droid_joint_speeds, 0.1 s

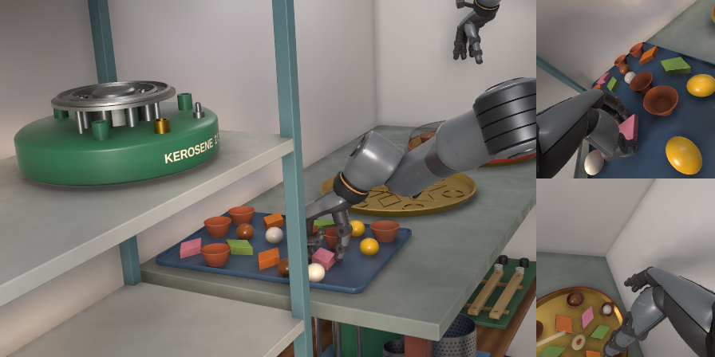R joints 68 79 -42 64 -117 82 -143, 657 -489 249, -1 1 -100, 77 -64 -2, 96, tips 17 -13 122, 29 106 123, 6 107 125, -18 107 121. L joints 20 100 -45 126 42 -46 77, 525 382 22, 1 0 -100, -97 -24 -1, 37, tips 16 -20 124, 26 -72 125, 6 -73 125, -13 -40 66. Torso joints 603. Base. Camera -270 1459 568, 62 -73 -29, -77 -63 -7

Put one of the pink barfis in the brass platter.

[0.00, 0.00, 0.00, 0.00, 0.00, 0.00, 0.00, 0.00, 0.000, 0.000, 0.000, 0.000, 0.000, 0.000, 0.000, 0.000, 0.000, 0.000, 0.000, 0.000, 0.00, 0.00, 0.00, 0.00, 0.00, 0.00, 0.00, 0.77, -0.001, -0.023, 0.001, -0.001, 0.020, 0.002, 0.000, -0.029, 0.001, 0.000, 0.000, 0.000, 0.000, 0.000, 0.000, 0.00]
